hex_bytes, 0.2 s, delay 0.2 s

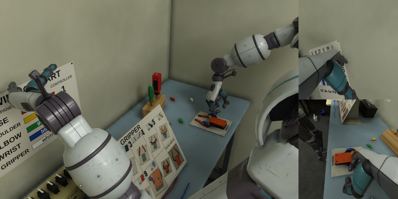R 399 820 1214, 46 88 -9, -80 37 -47, 11, tips 24 34 133, 26 78 135, 8 54 93. L -366 372 734, -14 -9 99, 90 -43 8, 119, tips 21 14 152, 30 -130 154, 6 -130 154. Base. Camera 868, 0 52 85, 100 0 0

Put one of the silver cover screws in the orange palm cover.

6F87528567FD7BD9BCF3C8018177FB8017EF7F3800800800800800800800800800000800800800800800800800800800800800800
